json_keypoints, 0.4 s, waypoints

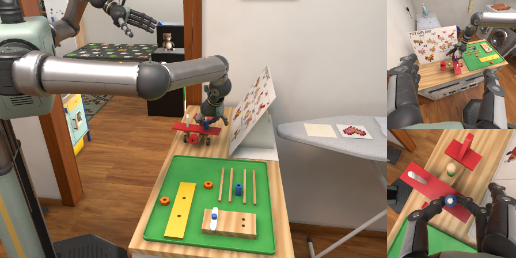R 664 -58 110, -1 53 -85, 100 5 2, 14, tips 0 -18 144, 23 78 145, 0 14 146, -23 81 144. L 468 185 446, 63 -61 -48, -72 -70 -6, 126, tips 0 76 145, 23 -74 147, 0 -74 147, -23 -74 147. Base. Camera 289 -1081 659, 26 84 -47, 95 -30 -1
{"right": {"points": [665.4, -122.5, 211.1, 647.1, -59.3, 109.3, 681.4, -57.4, 110.1], "thumb": [0.0, -17.9, 144.5], "index": [23.0, 77.5, 145.0], "middle": [0.0, 14.1, 146.0], "ring": [-23.0, 80.6, 144.3]}, "left": {"points": [392.8, 258.1, 503.9, 416.1, 134.0, 442.3, 520.9, 235.6, 450.6], "thumb": [0.0, 75.8, 144.9], "index": [23.0, -74.1, 146.5], "middle": [0.0, -74.1, 146.5], "ring": [-23.0, -74.1, 146.5]}, "base": [0.0, 0.0, 0.000]}

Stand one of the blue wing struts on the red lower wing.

{"right": {"points": [665.0, -122.7, 208.0, 654.0, -59.1, 106.3, 674.1, -58.0, 106.8], "thumb": [0.0, -5.9, 139.5], "index": [23.0, 77.2, 145.1], "middle": [0.0, -2.9, 139.0], "ring": [-23.0, 80.3, 144.4]}, "left": {"points": [392.8, 257.9, 503.9, 416.2, 133.9, 442.2, 520.9, 235.4, 450.7]}, "base": [0.0, 0.1, 0.000]}
